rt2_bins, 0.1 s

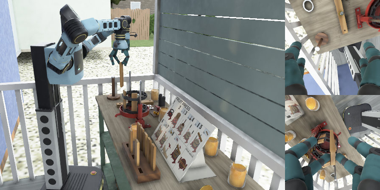R 401 -128 438, 0 -2 -100, -98 19 0, 57, tips 19 -36 131, 19 37 131, -19 13 130, -19 -11 129. L 386 337 437, 0 0 -100, 0 -100 0, 112, tips 19 66 131, 19 -66 131, -19 -66 131, -19 66 131. Base. Camera 573 -1519 742, -2 94 -34, 100 3 2

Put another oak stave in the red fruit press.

0 128 149 121 128 129 126 125 128 128 128 128 128 128 128 128 128 128 128 128 128 128 128 128 128 128 0 128 128 128 128 128 128 128 128 128 128 128 128 128 128 128
